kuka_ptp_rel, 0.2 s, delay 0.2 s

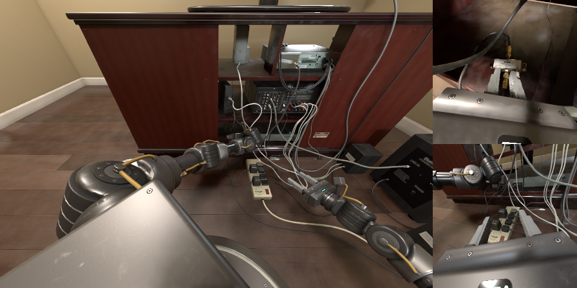R joints 57 21 -78 83 -14 5 -123, 613 73 97, 32 92 -24, 94 -33 0, 60. L joints 53 21 -53 44 25 -84 56, 711 500 23, 20 78 -59, 88 -41 -25, 20. Torso joints 31. Head 45 41. Camera 109 59 616, 53 53 -66, 70 -71 0

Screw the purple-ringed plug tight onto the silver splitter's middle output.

L: PTP_REL {A1 -3.22, A2 1.52, A3 3.31, A4 5.38, A5 2.43, A6 2.86, A7 1.84}
L: GRIP(12.3)
